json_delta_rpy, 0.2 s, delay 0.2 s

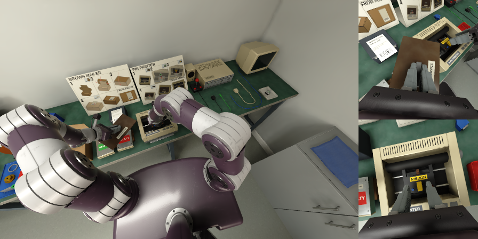R 472 46 995, 41 7 -91, 17 -99 0, 38. L 435 276 1055, 52 -45 -72, -65 -76 1, 13. Base. Camera 9 -12 1734, 51 -11 -85, -21 -98 0

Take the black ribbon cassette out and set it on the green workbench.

{"right": {"position": {"x": 1.1, "y": -0.4, "z": -10.2}, "rotation": {"roll": 0.3, "pitch": 0.1, "yaw": 0.4}, "grip": 0.18}, "left": {"grip": 0.00}}
